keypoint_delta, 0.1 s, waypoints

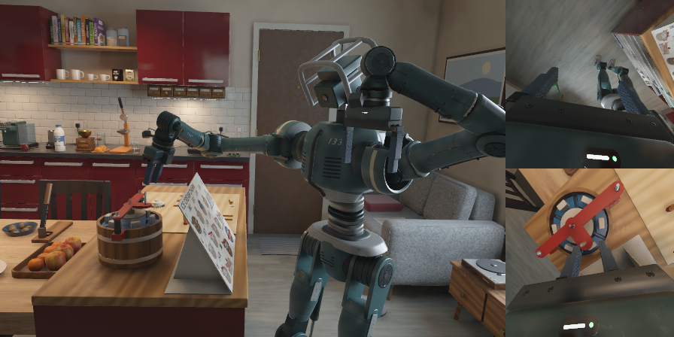R -335 295 1215, -32 94 7, 37 6 93, 34. L 255 138 791, 0 100 0, -58 0 82, 110. Base. Camera 564, 1 20 98, 100 -3 0

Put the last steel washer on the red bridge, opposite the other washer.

R519509551505501499510502497 L500501500 B500500500
